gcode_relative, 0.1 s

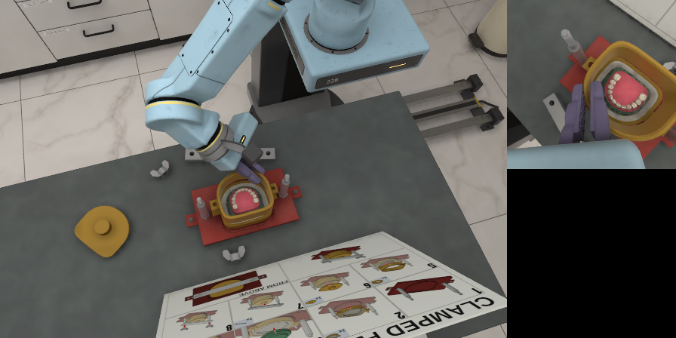R 444 -330 81, 46 54 -70, 78 -63 3, 7. Camera 688 -409 708, -38 12 -92, 27 96 1

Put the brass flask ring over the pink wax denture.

G91 G1 X0.3 Y0.7 Z-2.9 A-0.1 B-0.2 C0.0 S0.0
